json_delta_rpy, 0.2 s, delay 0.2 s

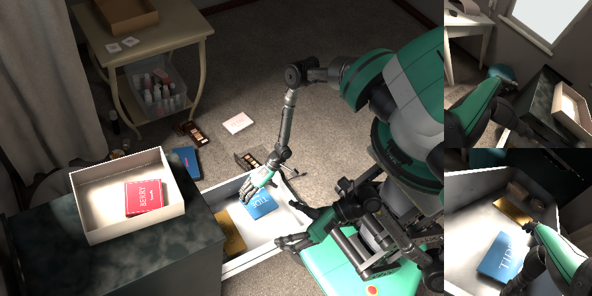R 292 -361 64, 2 10 -99, 100 7 2, 96, tips 15 -30 113, 21 122 114, 4 122 115, -13 122 111, -28 117 93. L 480 -2 561, 50 -72 -48, -75 -64 19, 96, tips 15 12 123, 21 -106 124, 4 -106 125, -13 -107 122, -28 -104 102. Camera 940 447 1641, -31 -54 -78, -88 47 2

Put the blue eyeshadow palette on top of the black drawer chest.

{"right": {"position": {"x": -0.1, "y": 0.0, "z": -8.8}}}
